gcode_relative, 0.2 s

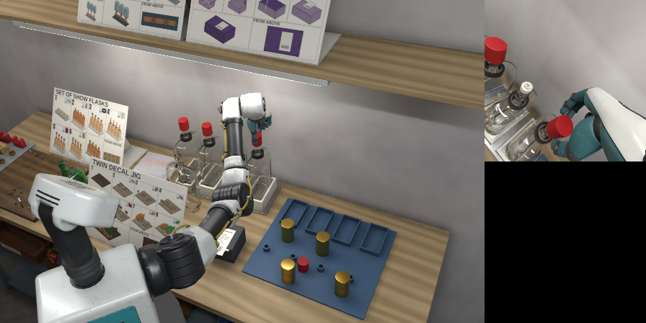R 571 -601 312, -1 0 -100, 87 -49 -1, 44, tips 15 17 124, 24 76 125, 6 76 125, -10 40 66, -22 39 59. Base. Camera -673 -129 1328, 72 -24 -65, -38 -92 -8

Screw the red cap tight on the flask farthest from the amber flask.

G91 G1 X0.4 Y0.3 Z0.4 A-0.1 B0.0 C16.6 S43.9
